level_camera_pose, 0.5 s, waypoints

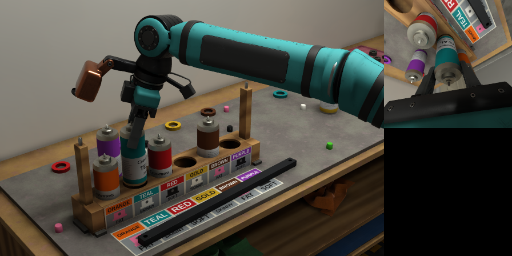R -131 556 1088, -31 95 -5, 16 0 -99, 51. Base. Camera 738, 0 44 90, 100 1 0
R467639522469595495516500401051 B500500500

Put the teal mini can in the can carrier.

R467652522470595495516500401041
